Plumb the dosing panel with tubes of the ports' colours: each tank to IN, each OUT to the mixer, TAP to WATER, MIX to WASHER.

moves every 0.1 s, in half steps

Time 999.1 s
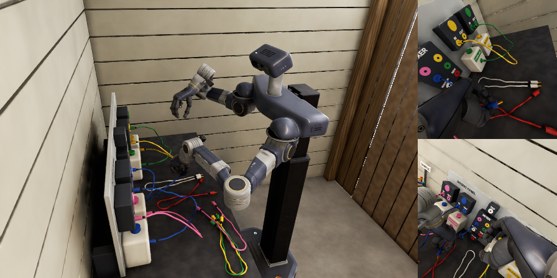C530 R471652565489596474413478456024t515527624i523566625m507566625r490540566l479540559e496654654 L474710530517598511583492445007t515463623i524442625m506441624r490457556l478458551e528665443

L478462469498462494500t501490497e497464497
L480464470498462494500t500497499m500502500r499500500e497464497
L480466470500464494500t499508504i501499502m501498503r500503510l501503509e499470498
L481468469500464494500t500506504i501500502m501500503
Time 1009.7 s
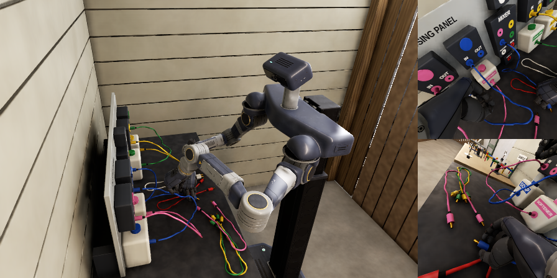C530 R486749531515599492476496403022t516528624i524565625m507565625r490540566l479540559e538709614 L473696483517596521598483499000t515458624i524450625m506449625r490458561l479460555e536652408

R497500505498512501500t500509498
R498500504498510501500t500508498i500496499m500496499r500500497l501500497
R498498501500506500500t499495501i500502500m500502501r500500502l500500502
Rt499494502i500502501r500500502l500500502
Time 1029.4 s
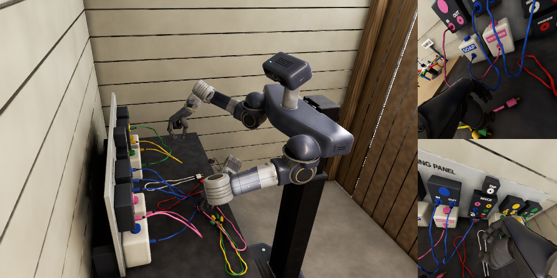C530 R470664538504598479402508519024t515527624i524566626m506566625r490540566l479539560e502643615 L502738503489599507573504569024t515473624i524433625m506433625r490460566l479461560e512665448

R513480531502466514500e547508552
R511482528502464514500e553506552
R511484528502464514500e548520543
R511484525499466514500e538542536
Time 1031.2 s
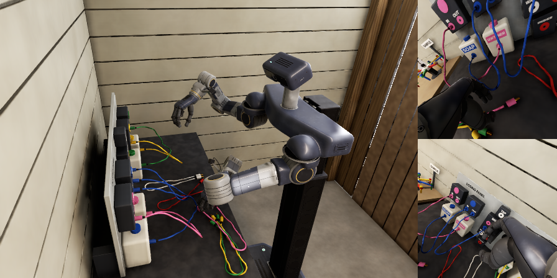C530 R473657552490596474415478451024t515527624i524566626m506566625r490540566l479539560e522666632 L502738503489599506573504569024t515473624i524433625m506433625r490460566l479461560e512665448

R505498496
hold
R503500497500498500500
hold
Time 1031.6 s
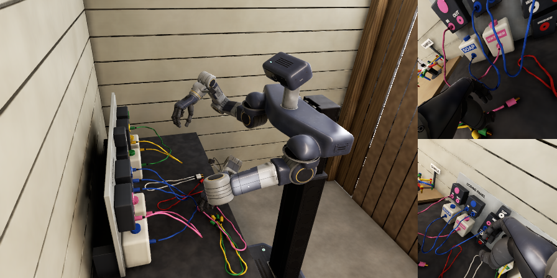C530 R474657551490596474416478451024t515527624i524566626m506566625r490540566l479539560e522666632 L502738503489599506573504569024t515473624i524433625m506433625r490460566l479461560e512665448

hold
L498504504t501497500i500501500m500501500
L492512509501500502500t501491498i499504499m500504499r500500498l500499498
L483520517503502503500t501497500i500501500m500502500r501500500l500499500
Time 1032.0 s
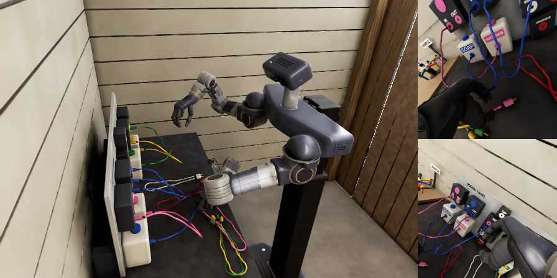C530 R474657551490596474416478451024t515527624i524566626m506566625r490540566l479539560e522666632 L500740505489599507573504569017t515468623i523436625m506435625r490460565l479461559e512666449

L477526522t501491498i500505499m500505499r500500498l500499498
L480528523503502503500t500504501i501499500m500499500r500500501l500500501
L484526519
L491524511m500497501
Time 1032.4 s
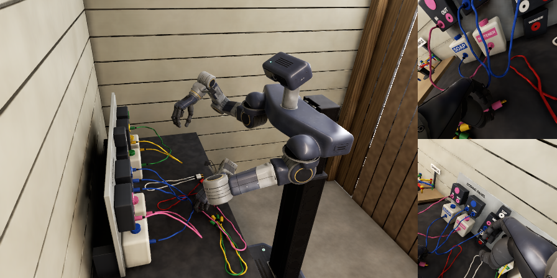C530 R473657552490596474416478451024t515527624i524566626m506566625r490540566l479539560e522666632 L495746510487599508573504568019t515470624i524435625m506435625r490460566l479461559e512670452

L498520504i500499501e499504511
L500514500
L500508500500500503500
hold
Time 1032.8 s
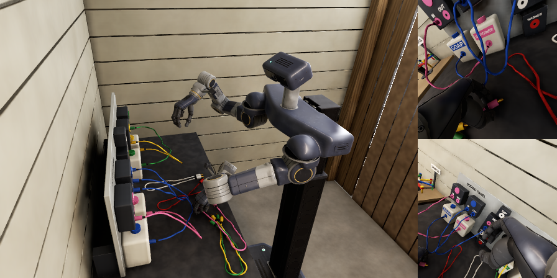C530 R474657551490596474416478451024t515527624i524566626m506566625r490540566l479539560e522666632 L495749510486599508573505568021t515471624i524435626m506435625r490460566l479461560e512671454

hold
L502500499
Lt500495500i500506500m500505500
hold
Li500506500m500505500
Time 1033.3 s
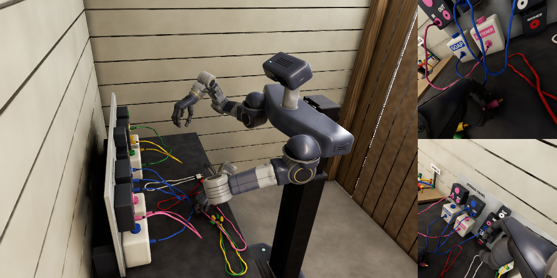C530 R474657551490596474416478451024t515527624i524566626m506566625r490540566l479539560e522666632 L495749510486599508573505568015t515468624i524439626m506438625r490460566l479461560e512671454

Lt500501500m500505500
Li499501499m500505500
Lm500505500
Lm500505500
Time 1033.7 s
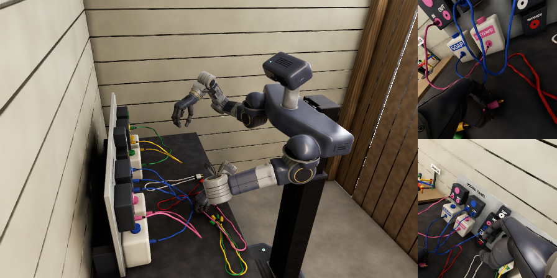C530 R474657551490596474416478451024t515527624i524566626m506566625r490540566l479539560e522666632 L495749510486599508573505568013t515470624i523440625m506443626r490460566l479461560e512671455

Lm500505500
Lt500495499i500502500m500502499
Lt501486496i499506498m499505496r500500498l500500498
Lt502478493i499510497m499509495r500500497l501500497
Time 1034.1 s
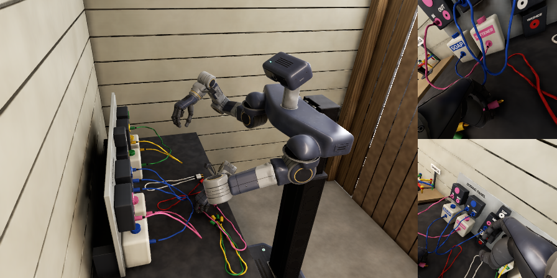C530 R474657551490596474416478451024t515527624i524566626m506566625r490540566l479539560e522666632 L495749510486599508573505568010t515468624i523441625m506445625r490460566l478461559e512671455

Lt502478493m499510495
L503496497t502479493i499510497r500500497l501499497
L503492497r500500497
L502484499t502479492i498511496m500511495l500500498
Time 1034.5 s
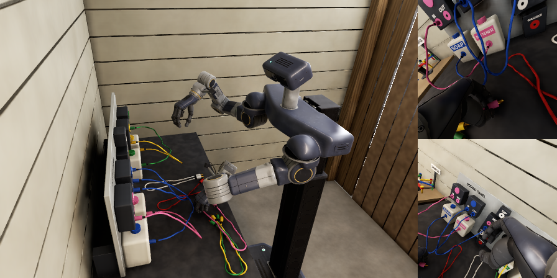C530 R474657551490596474416478451024t515527624i524566626m506566625r490540566l479539560e522666632 L495748510486599508573505568008t515467624i524442625m506445625r490460561l479460555e512671454

L502472499r500500497l500500498
L502460499
L502452499r500499497l500499498e496476493
L502454499e496474495
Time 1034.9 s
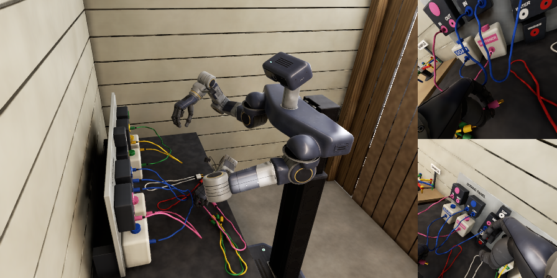C530 R474657551490596474416478451024t515527624i524566626m506566625r490540566l479539560e522666632 L495740510486599508573505568008t516467624i524442625m507445625r490459558l479459553e511667453

L502464499e496476493
L502476499t502478492r500499498l500499498
R503498497
hold
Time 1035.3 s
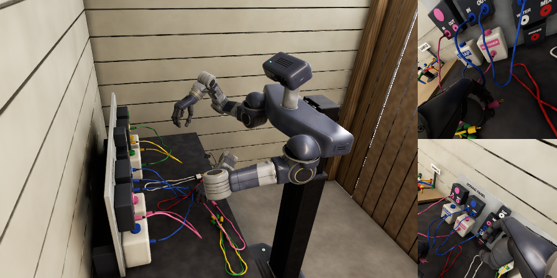C530 R474657551490596474416478451024t515527624i524566626m506566625r490540566l479539560e522666632 L495736510486599508573505568008t516467624i524442625m507445625r490458556l478458551e511664452

Lr499498499
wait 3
L507490496
L513480491
L521464485
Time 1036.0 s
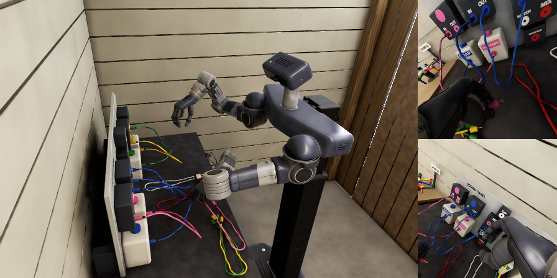C530 R473657551490596474416478451024t515527624i524566626m506566625r490540566l479539560e522666632 L496734510486599508573505568008t516467624i524442625m507445625r490457556l478458551e511663451

L530450480
L530444474e502472472
L528442468500498500500e504464470
Re499498498 L523440462500496500500e507442471
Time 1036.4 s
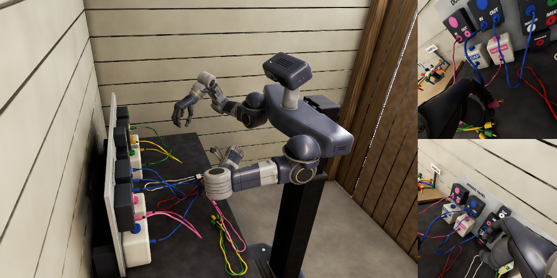C530 R474657551490596474416478451024t515527624i524566626m506566625r490540566l479539560e522666632 L502722504486599509573505568008t516467624i524442625m507445625r490457556l478458551e512658446

L517440459499496498500e509416471
L513440457499496498500e518406472
L513442457500494500500e525408468
L508444454500492500500e531430460
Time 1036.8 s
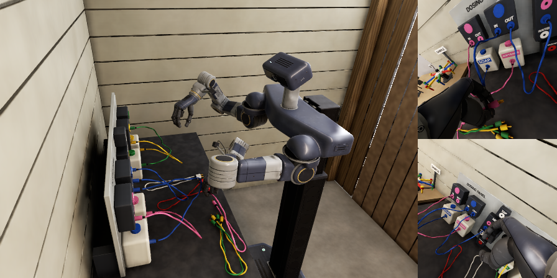C530 R474657551490596474416478451024t515527624i524566626m506566625r490540566l479539560e522666632 L505709495486599508571504571008t516467624i524442625m507445625r490457556l478458551e515639439

L502444451500490500500e535452449
L497446450502488499500e538466446
L492446451502486499500
L481456456503482497500
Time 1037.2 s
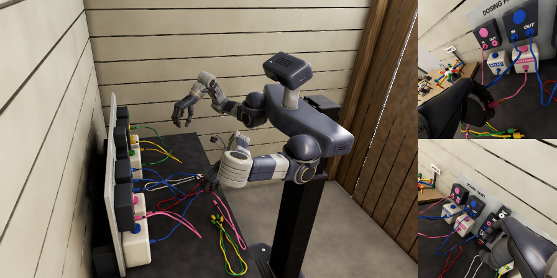C530 R474657551490596474416478451024t515527624i524566626m506566625r490540566l479539560e522666632 L504697485486599508564503577008t516467624i524442625m507445626r490457556l478458551e523630428

L466472463507478496500
L448502473512474495500
L433530481515472495500e500528487
L426550484513474497500e490536498
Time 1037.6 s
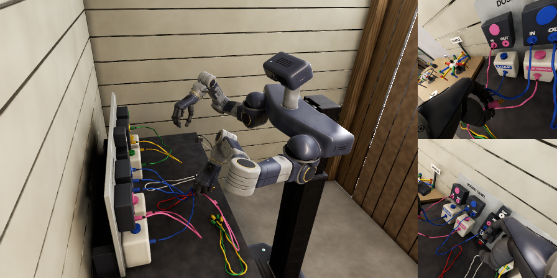C530 R474657551490596474416478451024t515527624i524566626m506566625r490540566l479539560e522666632 L495696479487598512551496586008t516467624i524442625m507445626r490457556l478458551e527632422

L423560487511474498500e483544504
L426566490513476500500e481548508
L427566491513476500500
L425564493511476501500
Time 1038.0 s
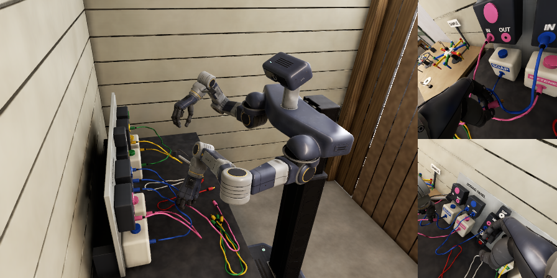C530 R473657551490596474416478451024t515527624i524566626m506566625r490540566l479539560e522666632 L478709477486597519533486593008t516467624i524442625m507445626r490457556l478458551e523643423

L424562491513474502500
L426556490515472503500
L428548490515472503500
L437528488517470504500
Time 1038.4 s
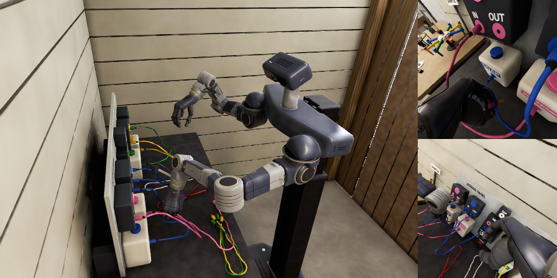C530 R473657551490596474416478451024t515527624i524566626m506566625r490540566l479539560e522666632 L460723475482595526513476596008t516467624i524442625m507445626r490457556l478458551e519654428

L449508486517468504500
R504498499 L463482482515468505500
L476462478516468507500
L487442472515470508500
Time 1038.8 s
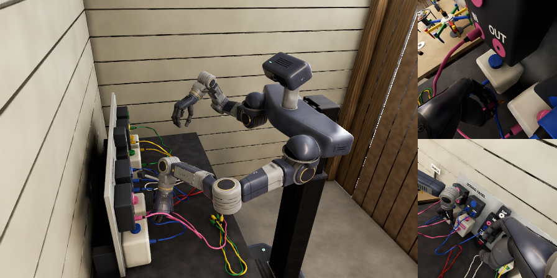C530 R474657551490596474416478451024t515527624i524566626m506566625r490540566l479539560e522666632 L449721472470590532489463592008t515467624i524442625m507445626r490457556l478458551e518657429

L495430467514474507500e510470478
L503426466510480505500e513462478
L505430469505486503500
L505442472
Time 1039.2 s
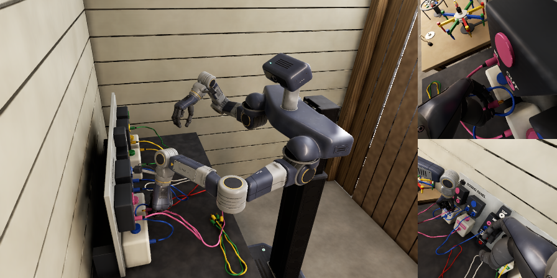C530 R474657551490596474416478451024t515527624i524566626m506566625r490540566l479539560e522667632 L448706465462586533476456587008t515467624i524442625m507445626r490457556l478458551e521650424

L505452475
L506464479e511474488
L503470482e508472493
L504480486
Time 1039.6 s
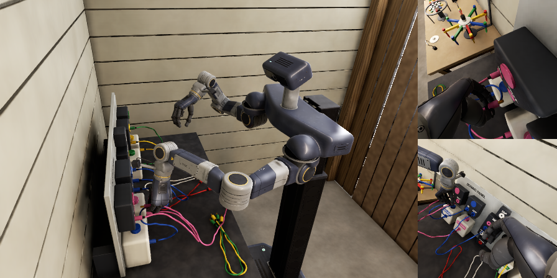C530 R474657551490596474416478451024t515527624i524566626m506566625r490540566l479539560e522666632 L448698460461586533476456586008t515467624i524442625m507445626r490457556l478458551e524645422

L503488492
hold
hold
hold
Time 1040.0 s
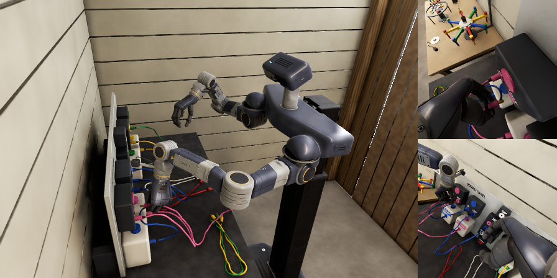C530 R474657551490596474416478451024t515527624i524566626m506566625r490540566l479539560e522666632 L448696459462586533475456586008t515467624i524442625m507445626r490457556l478458551e524644421

hold
hold
L497498497
L490498495
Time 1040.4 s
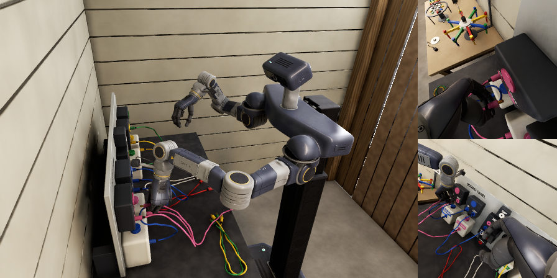C530 R474657551490596474416478451024t515527624i524566626m506566625r490540566l479539560e522666632 L448696459462586533475456586008t515467624i524442625m507445626r490457556l478458551e524644421

L485500495
L482500494
L485498495
L488498495
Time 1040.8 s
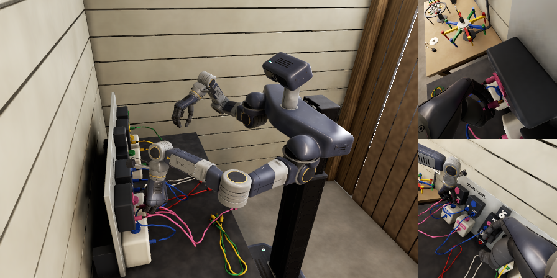C530 R474657551490596474416478451024t515527624i524566626m506566625r490540566l479539560e522666632 L444696458462586533475456586008t515467624i524442625m507445626r490457556l478458551e522644423

L489496496503500497500
L490496498503498492500
L493494498502498490500
L493494498502500493500
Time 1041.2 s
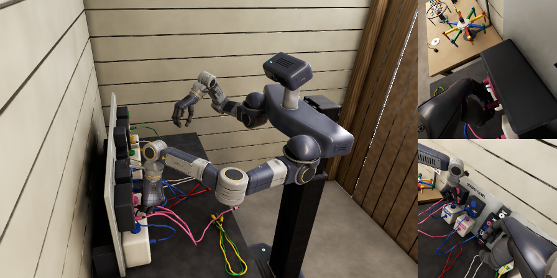C530 R474657551490596474416478451024t515527624i524566626m506566625r490540566l479539560e522666632 L442695457466588534472456585008t515467624i524442625m507445626r490457556l478458551e520644427

L494496500502500496500
hold
hold
hold
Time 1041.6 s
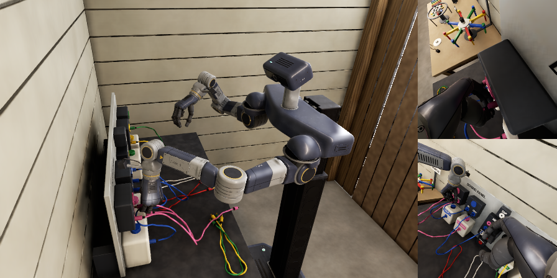C530 R474657551490596474416478451024t515527624i524566626m506566625r490540566l479539560e522666632 L442695457468588535471456585008t515466624i524442625m507445626r490457556l478458551e519644428

L492498497t503476491i497512496m498513494
L486498496t503474490i497513495m498514493
L485500495i497514495
L486500496t504473489
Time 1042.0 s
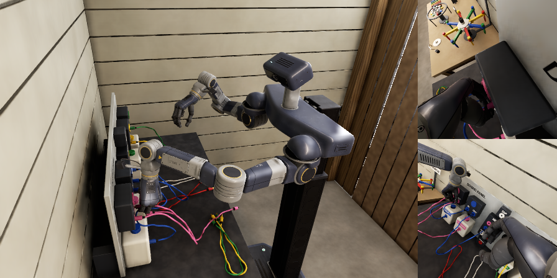C530 R474657551490596474416478451024t515527624i524566626m506566625r490540566l479539560e522666632 L441695457468588535471456585008t513466624i523442625m506444626r490457556l478458551e519645430

hold
Lm500515492
hold
hold
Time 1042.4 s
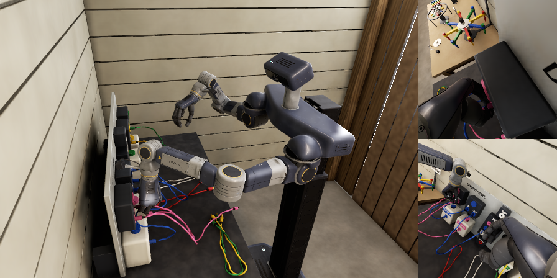C530 R474657551490596474416478451024t515527624i524566626m506566625r490540566l479539560e522666632 L441695457469589535471456585008t514466624i523442625m509444626r490457556l478458551e518645430

hold
hold
hold
L496498498t504470487i497516494m496517492
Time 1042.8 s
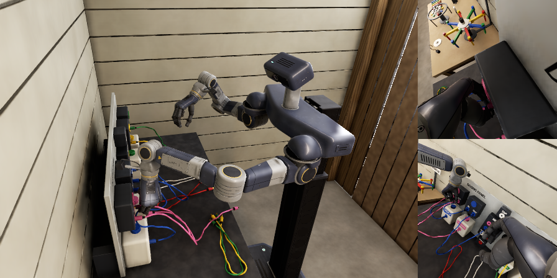C530 R474657551490596474416478451024t515527624i524566626m506566625r490540566l479539560e522666632 L441695457469589535471456585008t514466624i523442625m509444626r490457556l478458551e518645430

L504498499501500502500
Lt504477491i499511495m498511494r500501502l500501501
L508500501t503492498i501501499m504501497r500502506l501502505
Lt502502500i501494500m505492499r500501506l500501506e500494500
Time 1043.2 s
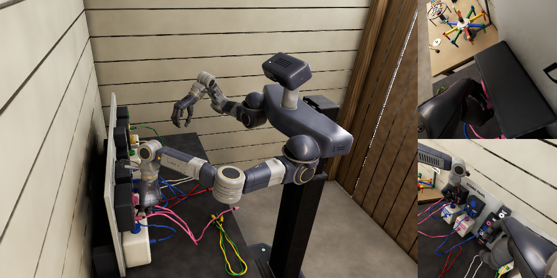C530 R473657551491596474416478451024t515527624i524566626m506566625r490540566l479539560e522666632 L441696457469588535471456585008t513467624i523442625m503445626r490457557l478459551e519645429

Lt501504500i500494500m502491499r500502508l501502507
Lt501505501i499494500m501492500
Lt501503500i500497500m501494500
Lt500501500m501495500
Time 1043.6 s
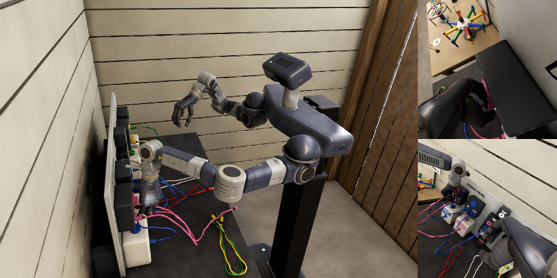C530 R474657552490596474416478451024t515527624i524566626m506566625r490540566l479539560e522666632 L441696457469588535471456585020t515471625i523435625m506436625r490460565l479461559e519644429

L505498496i500501500
L510498499497496503500m501497500
L517498501494494505500t500498500i500502500m500500501
L525498505492492507500t501492498i500503499m499502499
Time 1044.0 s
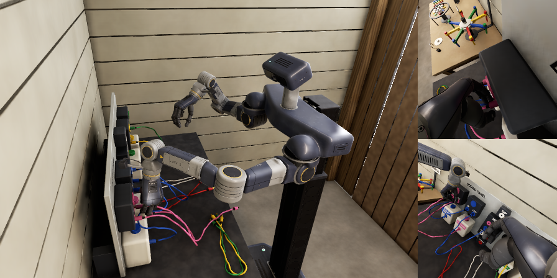C530 R473657551490596474416478451024t515527624i524566626m506566625r490540566l479539560e522666632 L442695458466588532470457585020t515471624i524436625m507434625r490460566l479461559e520644428

L526498509494490508500t500498500i500501500m499502501
L516500507495492507500t500495499i500503499m500502499
L505500503t501487496i499507498m500506498r500499498l500499498
Lt500498499i500502499m500502499r500500501l500499500
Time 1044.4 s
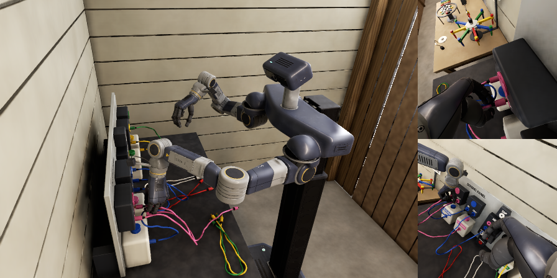C530 R474657551490596474416478451024t515527624i524566626m506566625r490540566l479539560e522666632 L446695459461588527467459585009t516463623i523440624m506437624r490460565l479461559e521643426

L500500500500500500500t499506501i500497501m500500501r500500501l500500501
Lt499510503m500498502
Lt500502502i500496501m500503501
Lt500497500
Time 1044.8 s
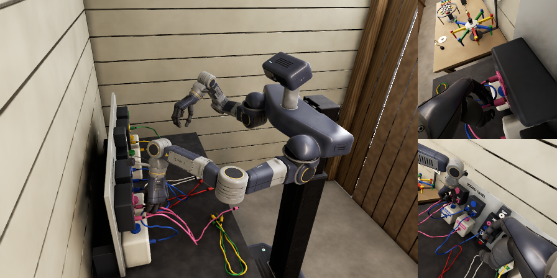C530 R474657551490596474416478451024t515527624i524566626m506566625r490540566l479539560e522666632 L445696459461588527467459585016t515469624i523437625m506438625r490460566l478461560e521643427

Lt500494500i500499500m500505500
Lt500495500m500505500
Lt500496500m500505500
Lt500496500m500506499
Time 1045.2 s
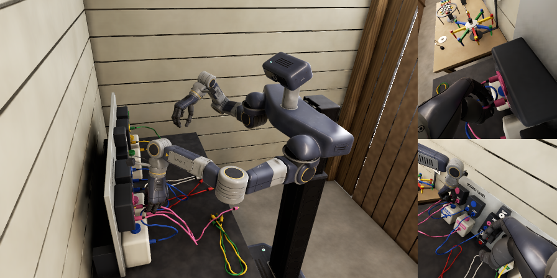C530 R474657551490596474416478451024t515527624i524566626m506566625r490540566l479539560e522666632 L445696459461588527467459585009t515463624i523436625m506442626r490460566l478461560e521643427

Lt500495500m500507499
Lt500494500m500507499
Lt501492498i500503500m499505498
L502500499t502480492i499510498m499512494r500500497l501499498
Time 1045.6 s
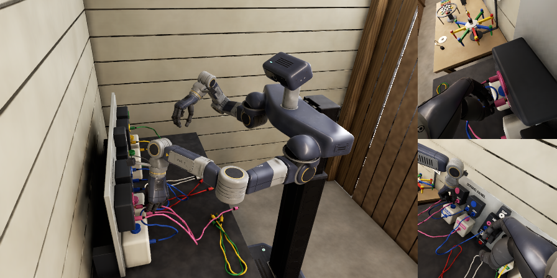C530 R474657551490596474416478451024t515527624i524566626m506566625r490540566l479539560e522666632 L445695459461588527467459585007t515462626i523437625m507444627r490460566l478461560e521643426

Lt503469485i498515495m498517490
Lt504467484i498514495m498519490r500500497l501500497
Lr500500497l501500497
Lt503468484r500500497
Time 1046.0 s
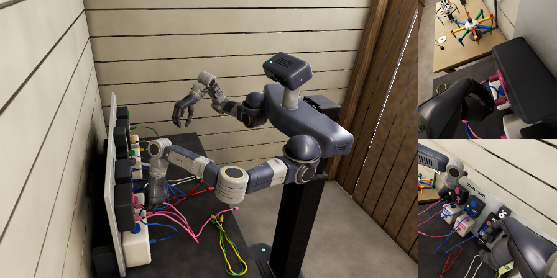C530 R474657551490596474416478451024t515527624i524566626m506566625r490540566l479539560e522666632 L446696459461588527467459585001t516460625i523443624m509445626r490460563l479461557e521643427

Lr500500497l500500498
Lr500500497l500500498
Ll500500498
Lr500499497l500499498
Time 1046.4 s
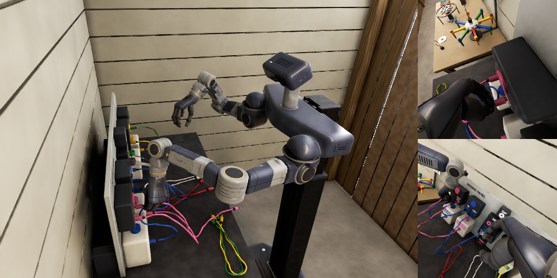C530 R474657551490596474416478451024t515527624i524566626m506566625r490540566l479539560e522666632 L446696459461588527467459585001t516460625i523443624m509445626r490460559l479460554e521643426

Ll500499498
L498500494t505459476i497516493m495522487
L491500492t505457474i497517492m495523486r500499499l500499499
L481500490l500499499
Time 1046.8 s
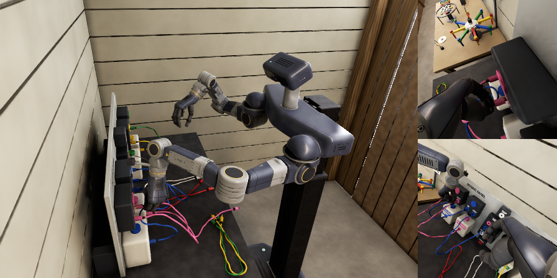C530 R474657551490596474416478451024t515527624i524566626m506566625r490540566l479539560e522666632 L445696459461588527467459585001t515460625i522443624m508445626r490459557l478459552e520643427

L471500485i498518492m497524486r500499499
L466500482r499499499
L462500480t507457474
L460502481r500499499
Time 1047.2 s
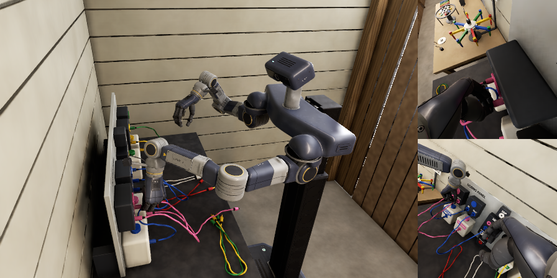C530 R475656552490596473416478451024t515527624i524566626m506566625r490540566l479539560e522666632 L443695458462589527467460585000t514459625i523443624m506446626r490458556l478458551e519644430

L469504485
hold
hold
L477504488
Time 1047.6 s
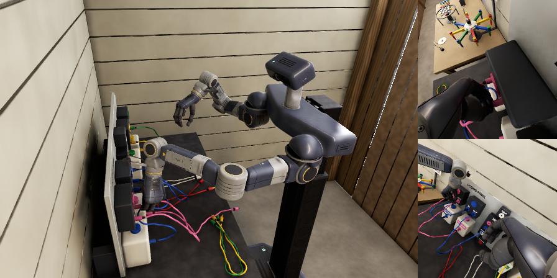C530 R475656552490596473416477451024t515527624i524566626m506566625r490540566l479539560e522666632 L443695458463589528467460585000t514459624i523443624m506446626r490457556l478458551e518644430

L487502490500498503500e503492497
L496502495
L504500499501500502500i497517492
L507500499t505468483i497512495m499516490r500501502l500501501
